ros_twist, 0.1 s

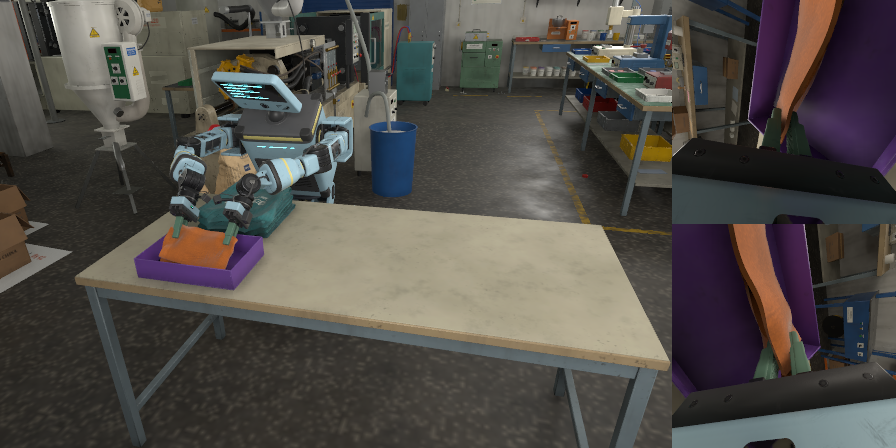R 827 -101 95, 74 7 -67, 67 -1 74, 15. L 830 83 93, 74 -8 -66, -67 0 -75, 9. Base. Camera 2047 796 788, -87 -25 -43, -26 96 -3

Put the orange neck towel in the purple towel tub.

right_twist: {linear: {x: -0.046, y: 0.003, z: -0.045}, angular: {x: 0.01, y: 0.28, z: -0.01}}
right_gripper: {position: 0.007}
left_twist: {linear: {x: -0.062, y: 0.004, z: -0.039}, angular: {x: 0.02, y: 0.33, z: -0.01}}
left_gripper: {position: 0.005}
cmd_vel: {linear: {x: 0.000, y: 0.000}, angular: {z: 0.00}}
